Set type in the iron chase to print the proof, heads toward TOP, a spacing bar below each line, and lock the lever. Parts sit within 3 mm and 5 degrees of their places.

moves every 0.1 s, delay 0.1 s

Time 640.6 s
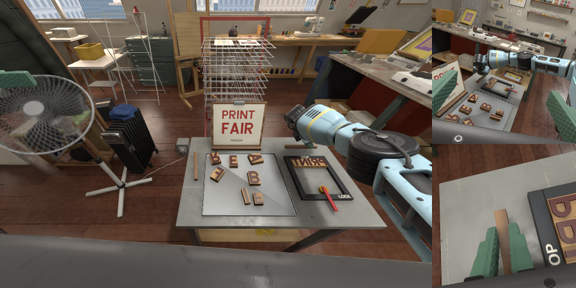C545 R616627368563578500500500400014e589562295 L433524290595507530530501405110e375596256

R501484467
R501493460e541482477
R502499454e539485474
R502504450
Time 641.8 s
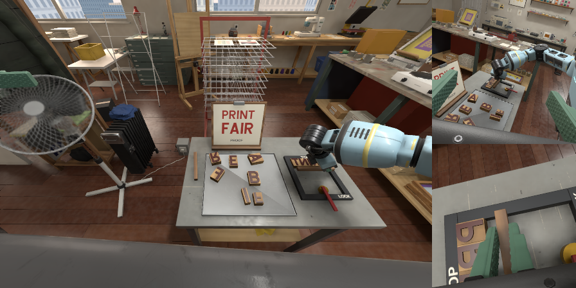C545 R617628335563578500499500400014e620553277 L433524290595507530530501405110e375597256

hold
R500501500500500501500
R500502501500500503500
R500502501500500503500
R500502500500500503500
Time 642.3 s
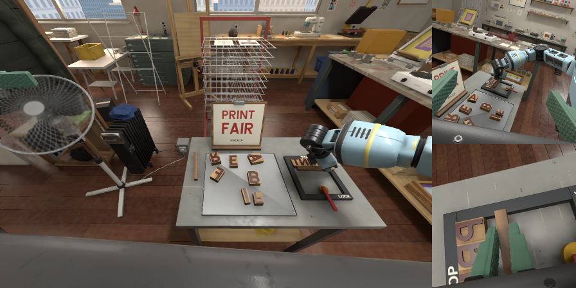C545 R617629336561579500499500400014e621553276 L433524290595507530530501405110e375597256

R500503500500499503500
R500504500
R499505500500500501500
R500506500
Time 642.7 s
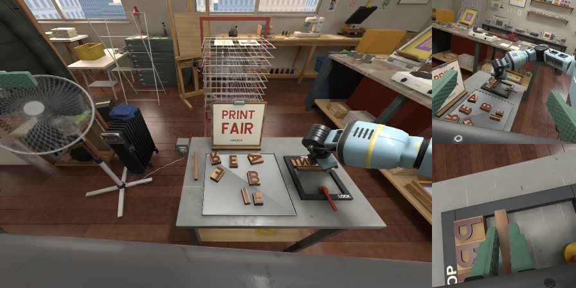C545 R617630336558581500500500400014e621554276 L433524290595507530530501405110e375597256

R501505500
R502505500
R501505500
R500505500500500499500
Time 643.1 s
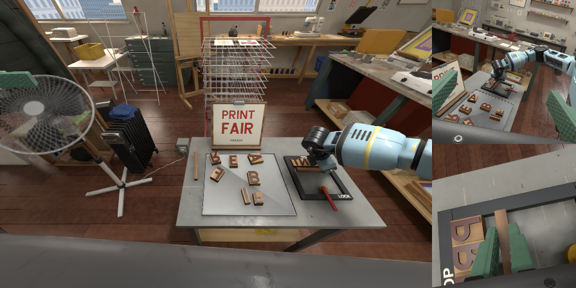C545 R617632336558581500500500400014e621555276 L433524290595507530530501405110e375597256

R500504500500500498500
R500504500500500497500
R500503500500500497500
R499503500500500497500
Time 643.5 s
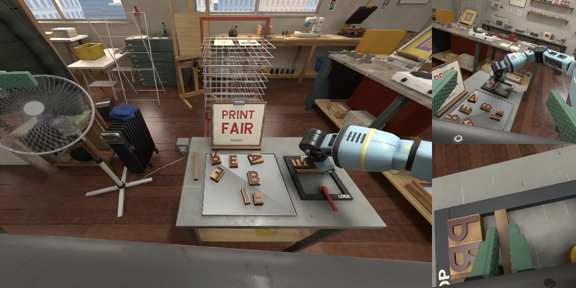C545 R617634336561580500500500400014e620556277 L433524290595507530530501405110e375597256

R499503500500500498500
R499503500500500498500
hold
hold
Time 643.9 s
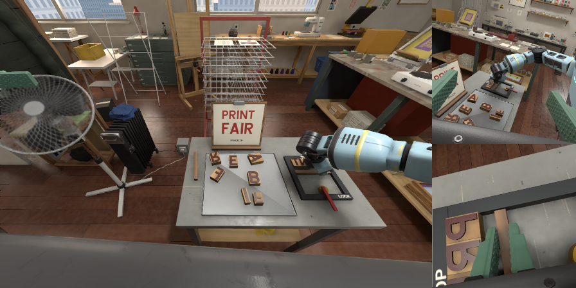C545 R617635336563578500500500400014e619557278 L433524290595507530530501405110e375597256

hold
R500500500500500500510
R500500500500500500505
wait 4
R500497500
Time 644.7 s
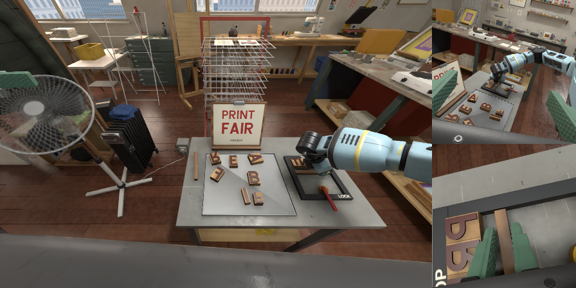C545 R617635336563578500500500400019e619557278 L433524290595507530530501405110e375597256

R500491500
R497487497
R490488492
R484492488
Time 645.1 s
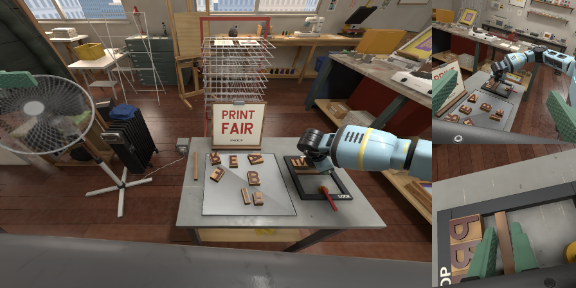C545 R616632335563578500500500400019e620556277 L433524290595507530530501405110e375597256

R481496485e500495501
R482502486
R485508489
R491511493
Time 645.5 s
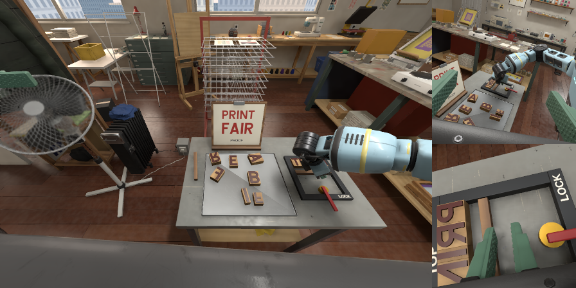C545 R608631328563578500500500400019e620554277 L433524290595507530530501405110e375597256

R497513497
R500510501
R500505504
R500501507
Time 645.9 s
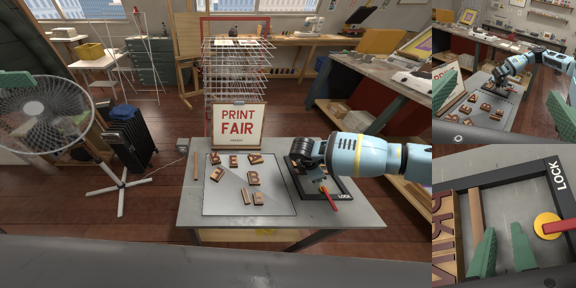C545 R607635328563578500500500400019e619556278 L433524290595507530530501405110e375596256

R500500508
R500500508
R500500508
R500500507
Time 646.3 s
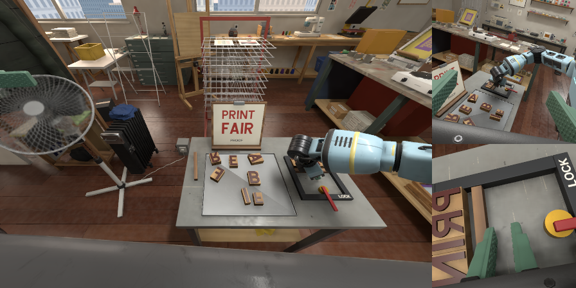C545 R607635331563578500500500400019e617557279 L433524290595507530530501405110e375596256

R500500506
R500500505
R500500504
R500500503
